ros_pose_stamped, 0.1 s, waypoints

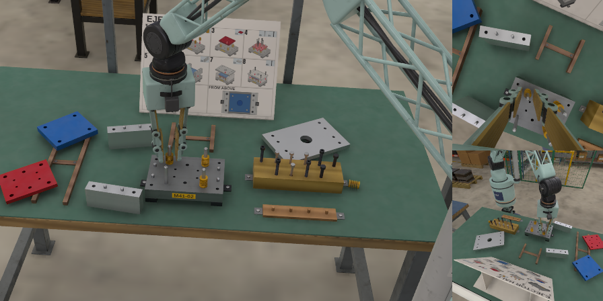R 591 700 84, 0 0 -100, 26 -97 0, 33. Base. Camera -619 559 1069, 78 -1 -63, 3 -100 5
pose: {position: {x: 0.5914, y: 0.7004, z: 0.0838}, orientation: {x: 0.992, y: 0.130, z: 0.000, w: 0.000}}
gripper: {position: 0.0329}
base: {forward: 0.0000, left: 0.0000, turn_left: 0.000}

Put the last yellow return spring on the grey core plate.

pose: {position: {x: 0.5914, y: 0.7004, z: 0.0890}, orientation: {x: 0.992, y: 0.130, z: -0.002, w: 0.000}}
